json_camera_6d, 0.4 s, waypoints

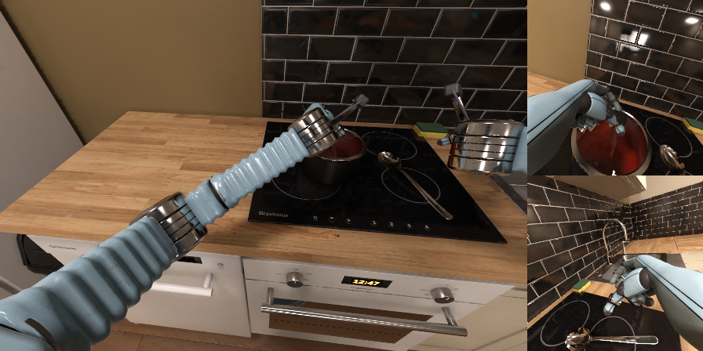R 435 -80 503, -9 -1 100, 99 -14 9, 54, tips 16 54 128, 26 125 128, 7 125 127, -9 63 71, -20 61 63. L 193 -129 614, 76 32 57, 27 64 -72, 34, tips 16 -62 128, 26 -113 128, 7 -111 127, -10 -65 58, -22 -62 51. Camera 447, 0 -75 -66
{"right": {"position": [0.435, -0.080, 0.503], "rotation": [-0.143, -0.989, -0.026, 0.986, -0.145, 0.086], "gripper": 0.054, "thumb": [0.016, 0.054, 0.128], "index": [0.026, 0.125, 0.128], "middle": [0.007, 0.125, 0.127], "ring": [-0.009, 0.063, 0.071], "little": [-0.020, 0.061, 0.063]}, "left": {"position": [0.193, -0.129, 0.614], "rotation": [0.594, -0.698, -0.400, 0.267, 0.640, -0.720], "gripper": 0.034, "thumb": [0.016, -0.062, 0.128], "index": [0.026, -0.113, 0.128], "middle": [0.007, -0.111, 0.127], "ring": [-0.010, -0.065, 0.058], "little": [-0.022, -0.062, 0.051]}}

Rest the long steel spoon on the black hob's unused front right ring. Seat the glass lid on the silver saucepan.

{"right": {"position": [0.435, -0.080, 0.503], "rotation": [-0.143, -0.989, -0.026, 0.986, -0.144, 0.086], "gripper": 0.054, "thumb": [0.016, 0.053, 0.128], "index": [0.026, 0.125, 0.128], "middle": [0.007, 0.124, 0.127], "ring": [-0.009, 0.063, 0.071], "little": [-0.020, 0.061, 0.063]}, "left": {"position": [0.193, -0.128, 0.616], "rotation": [0.596, -0.698, -0.398, 0.267, 0.639, -0.721], "gripper": 0.033, "thumb": [0.016, -0.060, 0.127], "index": [0.026, -0.114, 0.128], "middle": [0.007, -0.112, 0.127], "ring": [-0.009, -0.065, 0.058], "little": [-0.023, -0.062, 0.051]}}
